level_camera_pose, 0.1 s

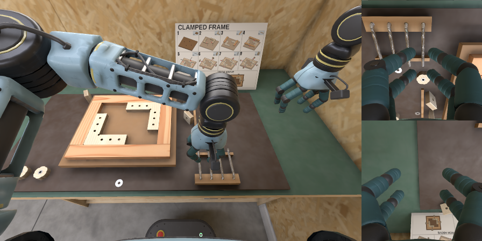R 340 332 319, -1 100 0, -100 -1 0, 57, tips 19 -36 131, 19 36 131, -19 36 131, -19 -36 131. L 66 405 194, 0 100 0, -100 0 0, 16, tips 19 16 131, 19 -16 131, -19 -16 131, -19 16 131. Base. Head 0 52. Camera 528, 0 79 61, 100 0 0
R585583330499600500400499500057t500500500i500500500m500500500r500500500 L516601298500600500400500500016t500500500i500500500m500500500r500500500 B500500500 E500500

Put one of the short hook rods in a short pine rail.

R584583330499600500400499500057 L516601299500600500400500500017i500499500m500499500
